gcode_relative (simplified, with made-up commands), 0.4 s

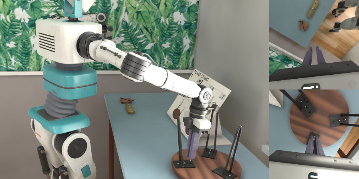R 246 -612 67, -7 3 -100, -35 -94 0, 8. L 440 319 281, 0 0 -100, -98 -20 0, 18. Base. Camera -637 -1308 666, 61 74 -29, 77 -63 3

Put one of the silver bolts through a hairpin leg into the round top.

T1 G91 G1 X0.0 Y-0.6 Z-4.2 A0.2 B-0.2 C-0.2 S0.0
